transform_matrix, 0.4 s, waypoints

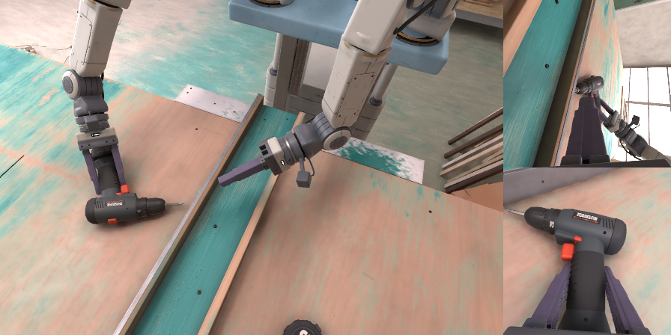R 840 -362 20, 56 46 -69, 69 -71 9, 45. L 763 -91 112, 59 -71 -39, 25 -30 92, 0. Camera 1069 71 659, -54 -19 -82, -38 92 4
right matrix: 0.453 0.694 0.560 0.840 0.527 -0.715 0.460 -0.362 0.719 0.087 -0.689 0.020; gripper: 0.045
left matrix: 0.766 0.249 0.592 0.763 0.643 -0.296 -0.707 -0.091 -0.001 0.922 -0.387 0.112; gripper: 0.000

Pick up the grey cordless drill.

right matrix: 0.436 0.698 0.568 0.840 0.543 -0.707 0.453 -0.363 0.718 0.111 -0.687 0.038; gripper: 0.033
